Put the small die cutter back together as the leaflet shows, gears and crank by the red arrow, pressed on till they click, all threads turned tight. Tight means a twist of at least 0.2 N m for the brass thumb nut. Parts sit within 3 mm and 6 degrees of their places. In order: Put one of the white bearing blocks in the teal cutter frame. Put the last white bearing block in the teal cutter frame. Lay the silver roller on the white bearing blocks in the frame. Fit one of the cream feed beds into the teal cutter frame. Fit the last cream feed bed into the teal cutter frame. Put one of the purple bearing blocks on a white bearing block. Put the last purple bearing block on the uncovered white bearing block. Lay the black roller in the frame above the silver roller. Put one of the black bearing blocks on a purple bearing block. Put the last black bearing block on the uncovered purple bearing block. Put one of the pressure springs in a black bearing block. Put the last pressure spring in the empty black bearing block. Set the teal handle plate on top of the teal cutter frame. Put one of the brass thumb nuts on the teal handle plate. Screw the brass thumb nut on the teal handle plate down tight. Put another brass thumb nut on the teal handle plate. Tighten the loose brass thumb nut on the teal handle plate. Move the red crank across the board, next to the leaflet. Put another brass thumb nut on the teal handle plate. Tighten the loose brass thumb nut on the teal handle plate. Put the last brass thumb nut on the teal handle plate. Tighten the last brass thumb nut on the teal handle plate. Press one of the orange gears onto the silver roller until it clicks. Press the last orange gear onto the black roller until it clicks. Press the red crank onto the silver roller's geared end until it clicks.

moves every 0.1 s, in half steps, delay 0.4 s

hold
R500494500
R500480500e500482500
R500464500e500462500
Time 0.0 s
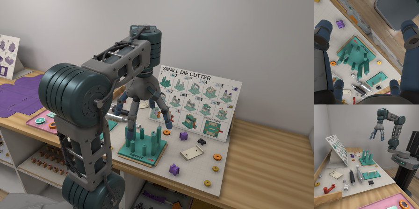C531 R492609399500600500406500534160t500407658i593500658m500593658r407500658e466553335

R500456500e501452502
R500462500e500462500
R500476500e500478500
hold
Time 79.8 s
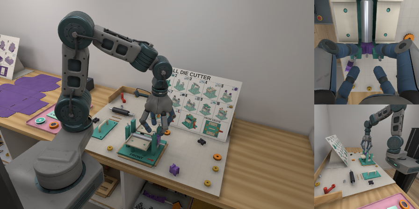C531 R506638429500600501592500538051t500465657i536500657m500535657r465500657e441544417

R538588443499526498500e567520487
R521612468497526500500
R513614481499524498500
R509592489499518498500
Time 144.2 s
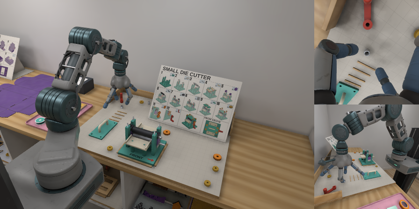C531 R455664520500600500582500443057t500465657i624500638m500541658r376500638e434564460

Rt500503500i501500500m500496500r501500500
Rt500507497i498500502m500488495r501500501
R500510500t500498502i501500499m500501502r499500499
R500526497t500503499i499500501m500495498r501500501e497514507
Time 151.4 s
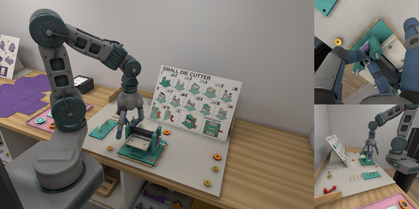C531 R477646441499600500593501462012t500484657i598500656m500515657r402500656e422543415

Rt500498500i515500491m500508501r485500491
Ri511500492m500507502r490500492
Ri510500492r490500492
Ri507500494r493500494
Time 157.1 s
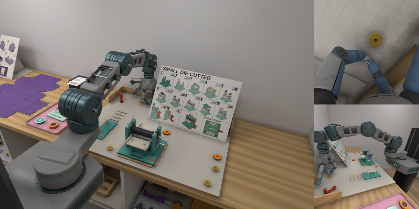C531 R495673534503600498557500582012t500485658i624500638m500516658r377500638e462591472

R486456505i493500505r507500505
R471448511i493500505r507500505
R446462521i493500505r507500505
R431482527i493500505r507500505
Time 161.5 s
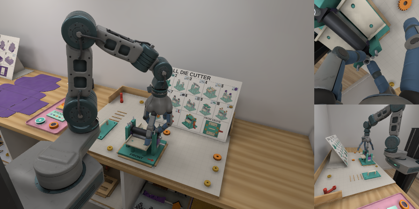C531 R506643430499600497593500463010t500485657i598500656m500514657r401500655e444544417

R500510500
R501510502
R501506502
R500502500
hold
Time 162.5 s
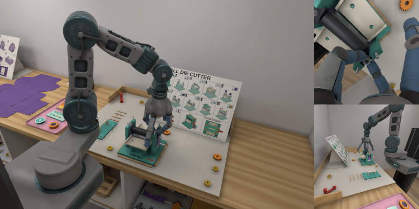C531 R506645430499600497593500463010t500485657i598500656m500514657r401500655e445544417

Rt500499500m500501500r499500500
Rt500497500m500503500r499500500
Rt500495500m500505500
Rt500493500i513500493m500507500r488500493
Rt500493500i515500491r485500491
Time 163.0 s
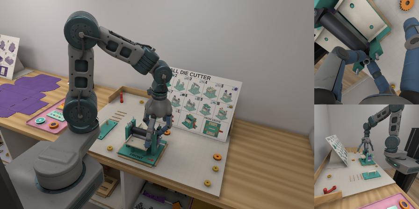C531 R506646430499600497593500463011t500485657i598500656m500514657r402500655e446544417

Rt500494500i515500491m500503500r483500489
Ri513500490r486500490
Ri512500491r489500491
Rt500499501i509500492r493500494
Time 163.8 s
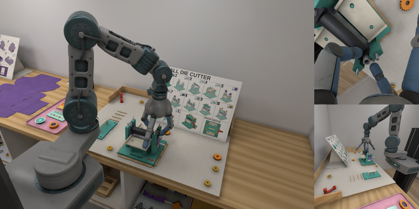C531 R506646430499600497593500463029t500475657i618500643m500522657r380500642e446544417

R500472500r499500500
R500454500t500502500
R500448500
R500460500498500501500
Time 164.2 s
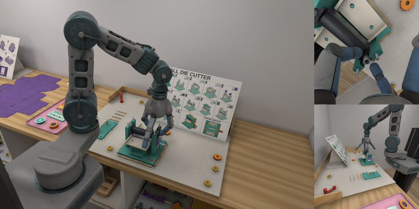C531 R506646430499600498593500463028t500475658i624500638m500522657r377500638e446544417

R500482500
hold
hold
Rm500501500
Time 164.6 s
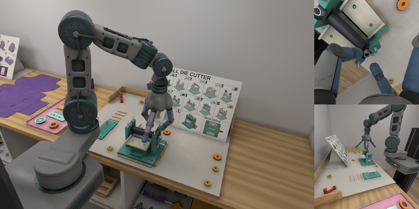C531 R506638430499600498593500463027t500477658i624500638m500522657r376500638e442544416

Rt500490503i496500503m500510504r504500504
Rt500467507i487500510m500533507r514500511
Rt500446504i477500516m500555504r524500516
Rt500444496i475500515m500559496r526500515
Rt500461493i481500510m500543493r519500510
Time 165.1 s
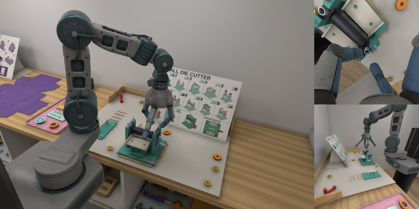C531 R506636430499600497593500463026t500477658i624500638m500522657r376500638e442544416

hold
hold
hold
R481500511500494500500t500506499i493500500m500495499r506500500
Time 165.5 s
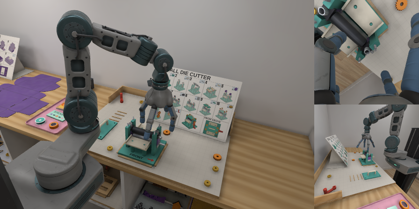C531 R506636430499600497593500463127t500425663i604500653m500571663r396500653e442544416

R456500524500488500500t500512500i487500501m500488500r512500500
R425498544502480499500i488500500m500488500r512500500
R406500555503474500500t500511500i488500500m500488500r511500500
R394500561501470502500t500511500i489500500m500489500r511500500
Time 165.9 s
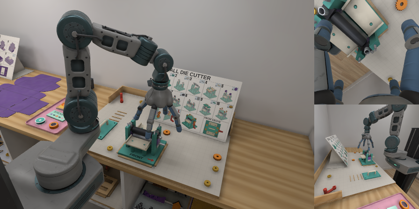C531 R506636430499600497593500463160t500406658i594500657m500593658r406500657e442544416

R391500564501470502500t500511500i489500500m500489500r511500500
R389500565501470502500t500511500i489500500m500489500r511500500
R389500565501468502500t500511500i489500500m500489500r511500500
R391504563501468502500t500511500i489500500m500489500r511500500
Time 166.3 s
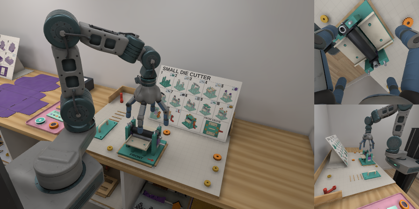C531 R492636438500600498597500475142t500420658i580500658m500580658r419500658e430543415

R392512562503468500500t500511500i489500500m500489500r511500500
R400536557503466500500t500511500i489500500m500489500r511500500
R413564550503464500500t500512500i488500500m500488500r511500500
R433588540502466503500t500512500i488500500m500488500r512500500e511496546
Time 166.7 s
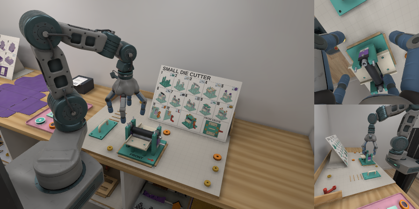C531 R469636451500600498600500498114t500434658i567500658m500567658r432500658e417544411

R450596530502470503500t500513500i488500500m500488500r512500500e511500563
R467582519503478500500t500513500i487500500m500488500r513500500e507506559
R478558511503486500500t500513500i487500500m500487500r513500500e503508542
R491528504503492500500t500507499i487500499m500487499r513500499
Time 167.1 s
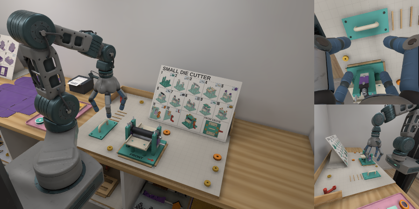C531 R448643463501600499598500522087t500448658i554500658m500554658r445500658e413544411

R500510503t500506499i494500499m500494499r506500499
Ri494500500m500494500r506500500
Ri497500499m500497499r504500499
Rt500508497i487500495m500487495r513500495
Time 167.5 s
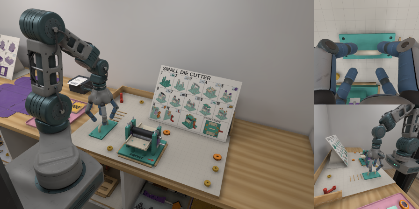C531 R440660468500600499593501538056t500465658i539500658m500540658r460500658e415544423

Rt500503500i495500499m500496499r505500499
R500502500t500498501i502500501m500502501r498500501
R502516499t500496502i505500503m500505503r496500503
R502532499r497500502
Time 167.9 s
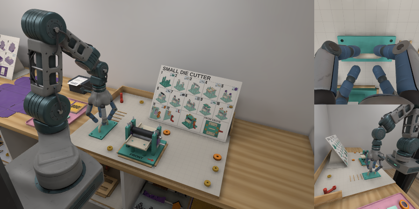C531 R440661468500600500592500539042t500470657i531500657m500531657r468500657e415545423

R502536499m500501501e506510525
R500530497
R499522498
R502520499
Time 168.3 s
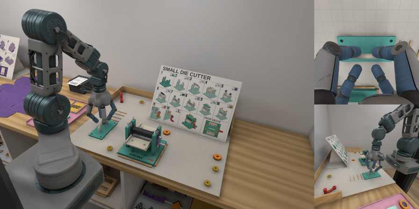C531 R440662468500600500592500539038t500471657i528500657m500529657r471500657e416545424

R501512502
hold
R500500500
Rt500505500i495500500m500495500r506500500
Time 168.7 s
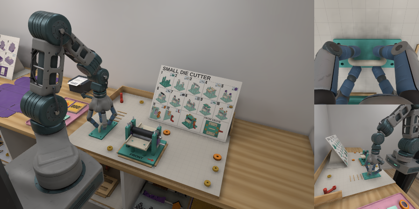C531 R440669468500600500592500539040t500471658i530500658m500530658r471500658e418547429

hold
Rt500505500i494500500m500495500r506500500
Rt500505500i494500500m500495500r506500500
Rt500505500i494500500m500495500r506500500
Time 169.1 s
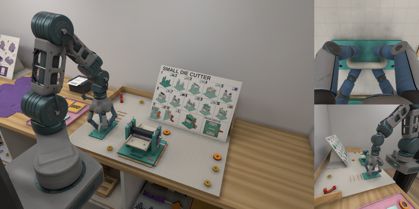C531 R440670468500600500592500539040t500471658i530500658m500530658r471500658e418547430

Rt500505500i494500500m500495500r506500500
Rt500506500i494500500m500495500r506500500
Rt500506500i494500500m500495500r506500500
Rt500506500i494500500m500495500r506500500
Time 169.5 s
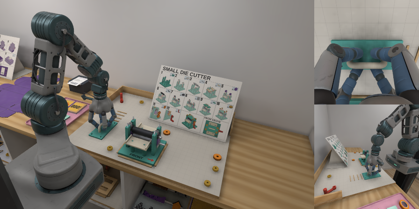C531 R440670468500600500592500539027t500478658i522500658m500523658r478500658e418547430

Rt500506500i494500500m500494500r506500500
Rt500506500i494500500m500494500r506500500
Rt500506500i494500500m500494500r506500500
Rt500501499i499500499m500494500r506500499
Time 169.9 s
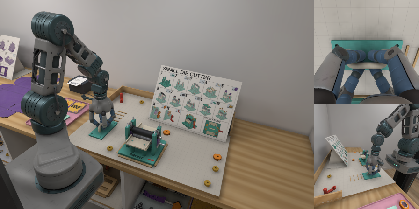C531 R440670468500600500592500539014t500485658i516500658m500518658r485500658e418547430

Rm500493499r503500498
Rt500509496i489500495m500491495r512500494
Rt500519490i475500485m500478485r525500484
Rt500526484i464500475m500467474r536500473
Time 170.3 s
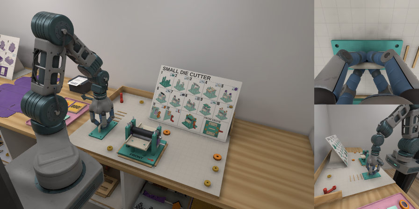C531 R440670468500600500592500539005t500489659i512500659m500513659r489500660e418547430

Rt500525484i465500474r536500473
R500496500t500520488i472500481m500475482r529500480
R500490500m500475483r528500481
R500480500
R500468500
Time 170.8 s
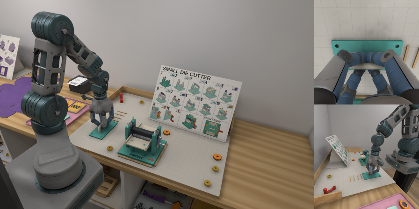C531 R440670468500600500592500539000t500491658i510500658m500510658r491500658e418547431

R500458500i472500482
R500458500t500522486i469500478m500471479r532500477
R500466500t500524484i466500475m500468476r535500474
R500482500t500526483i463500472m500466473r537500471
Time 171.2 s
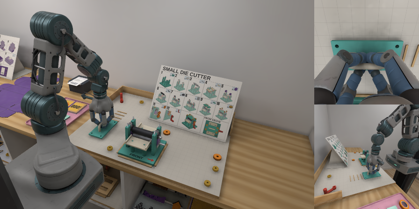C531 R440669468500600500592500539000t500491658i509500658m500510657r491500658e417547429

hold
Ri464500472
hold
hold
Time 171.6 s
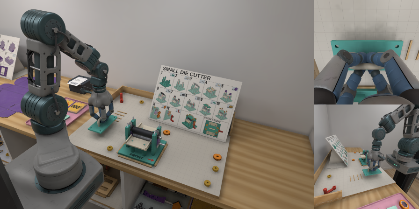C531 R440661468500600500592500539000t500491658i509500658m500510657r491500658e414545423

R507478495500512500500
R513454493500526500500
R519426489500540500500
R526410484500552500500
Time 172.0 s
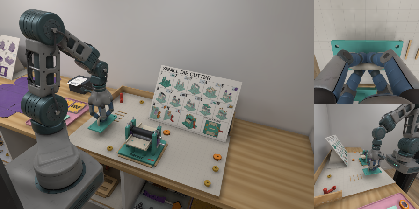C531 R440660468500600500592500539000t500491658i509500658m500509657r491500658e414545423

R532404480500558500500
R537408476500560500500
R551428468498562501500
R566452458498562501500
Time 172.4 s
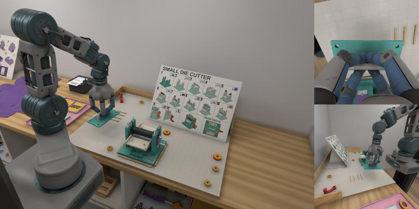C531 R443649466500600500598500519000t500491658i509500658m500509657r491500658e411544417

R582476449498562501500
R591490445500562500500
R594498443500562500500
R595500440500560500500
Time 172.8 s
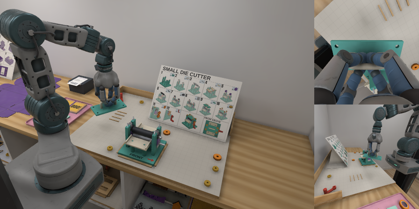C531 R452632460500600501597500475000t500491658i509500658m500509657r491500658e406543409

R595500440500560500500
R593500441499560498500
R582500449499552498500
R563502460500542500500
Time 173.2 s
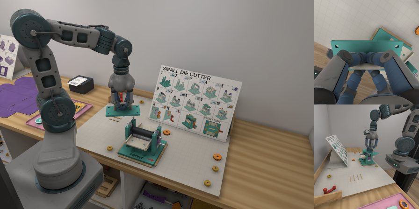C531 R470631449500600501576501436000t500491658i509500658m500509657r491500658e411543412

R535510477500524500500
R513516491
R500512500
hold
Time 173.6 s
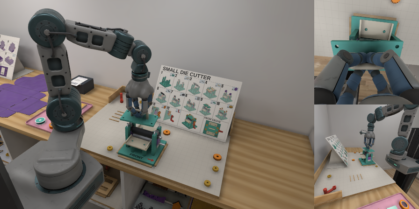C531 R488631438500600501545501411000t500491658i509500658m500509657r491500658e422543416

hold
hold
R500504500
R500508500499500498500
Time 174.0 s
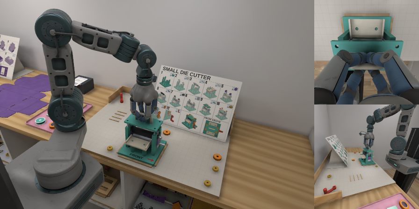C531 R491634436500600501539501408000t500491658i509500658m500509657r491500658e426543416

R500512500
R498510501
hold
R500500500
hold
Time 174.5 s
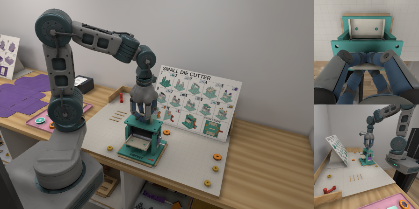C531 R491635436500600501539501408000t500491658i509500658m500509657r491500658e426543417

hold
R500506500
R499512498
R499514498
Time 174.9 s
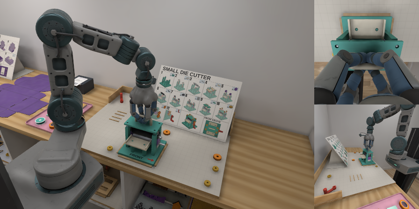C531 R491636436501600501539500408000t500491658i509500658m500509657r491500658e427543417

R500514500t500520487i471500480m500473481r529500479
Rt500507496i490500494m500490494r511500494
R500502500t500499500i501500500m500501500r499500500
Rt500497500i503500500m500503500r497500500
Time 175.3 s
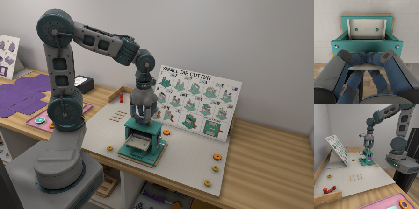C531 R491638436500600501539500408000t500491658i509500658m500509657r491500658e427543417

Rt500494499i506500499m500506499r493500499
Rt500484500i516500499m500517500r483500499
Rt500485500m500515500
Rt500489500
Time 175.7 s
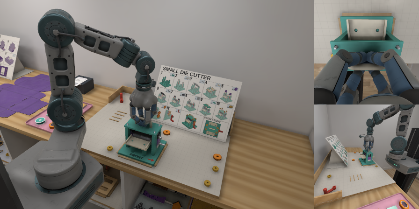C531 R491640436501600501539500408004t500489658i511500659m500512658r489500659e428544417

Ri505500500
hold
hold
hold
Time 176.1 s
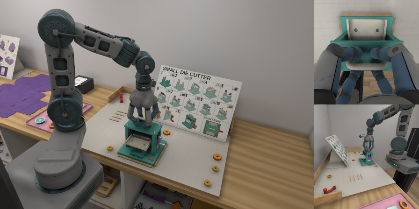C531 R491640436501600501539500408033t500474658i525500658m500526658r474500658e428544417

R500480500t500503499i496500499m500496499r505500498
R499460506500498500500t500508497i488500496m500488496r513500495
R494450529500492500500t500504499i495500498m500495498r506500498
R486456559500488500500t500508497i489500495m500489495r511500495
R477472595500484500500t500507497i490500495m500489495r511500495
R473490620500482500500t500506497i491500496
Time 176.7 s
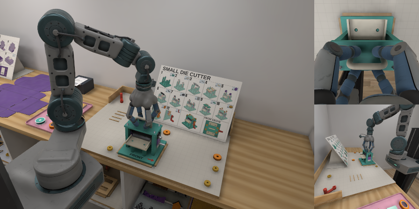C531 R491638436501600501539500408037t500472658i528500658m500528658r472500658e427543417

R472502626501484502500t500494503i509500505m500505503r491500505
R474500625503484500500t500492504i512500506e524512547
R480500627502484499500e526518557
R484502629500484500500
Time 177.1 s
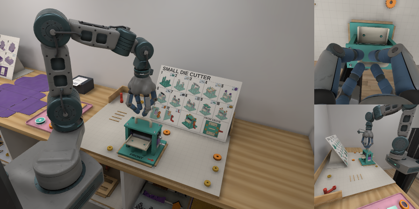C531 R488629446501600501546500411019t500481654i516500653m500520655r484500653e425543417

R493502628501484502500
R500504628503482500500r499500500
R502510626502482499500
R504522625502482499500
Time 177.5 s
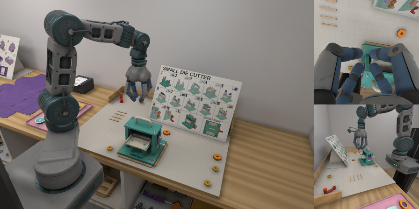C531 R483629472500600500556500417028t500476657i523500657m500523657r477500657e430546426

R504542620503482500500
R503560611503482500500
R503580596503482500500
R502594585502482499500
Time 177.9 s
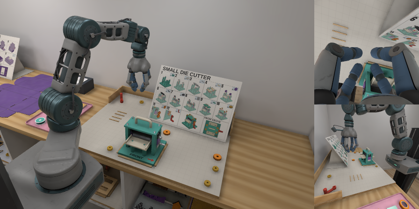C531 R482630499500600499565499424030t500475657i524500657m500524657r475500658e439553442

R504602571502484499500
R504600561503486500500
R503582545504488499500
R502558530503492500500
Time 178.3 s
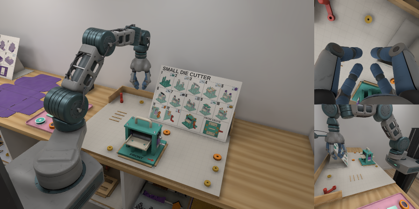C531 R483641521500600499575500433030t500475657i524500657m500524657r475500658e448566459

R500528517
R503510505
hold
R500500500502500499500
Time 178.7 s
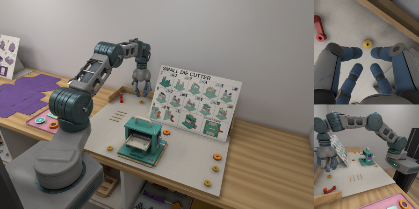C531 R483660534500600499581500441030t500475657i525500657m500524657r475500658e453581470

hold
hold
R500516500
R500534500
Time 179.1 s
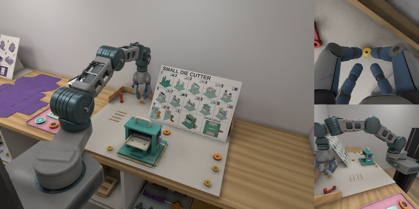C531 R483664536500600500582500443030t500475657i525500657m500524657r475500658e454585472

R500538500
R499530498
R499524498
R500520500
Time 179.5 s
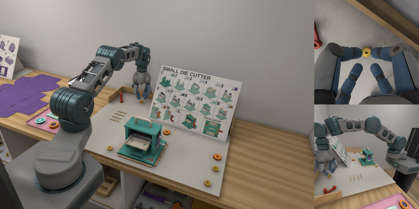C531 R483665536500600500582500443030t500475657i525500657m500524657r475500658e454585472

R501512502
hold
hold
Rt500504500i495500500m500495500r505500500
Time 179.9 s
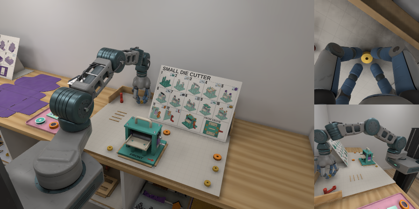C531 R483672536500600500582500443030t500475657i525500657m500524657r475500658e455588473

hold
Rt500505500i495500500m500495500r506500500
Rt500502500i498500500m500498500r503500499
Rt500503498i495500497m500495497r506500497
